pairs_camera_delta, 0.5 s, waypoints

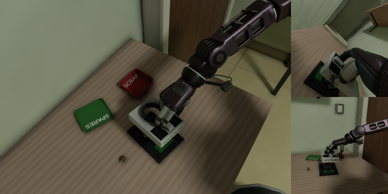R 66 60 638, -22 71 67, -69 37 -62, 53, tips 12 6 105, 19 72 105, 5 72 105, -9 36 47, -18 35 43. Base. Camera 664, -4 -57 -82

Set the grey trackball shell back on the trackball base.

position x=-4 y=+5 z=-3 rotation rx=-0.1 ry=-0.1 rz=+0.2 grip=-15 thumb thumb_x=+1 thumb_y=+27 thumb_z=-4 index index_x=-1 index_y=-12 index_z=-1 middle middle_x=+0 middle_y=-14 middle_z=-3 ring ring_x=+0 ring_y=+0 ring_z=+0 little little_x=+0 little_y=+0 little_z=+0 | base forward=+0 left=+0 turn_left=+0.0
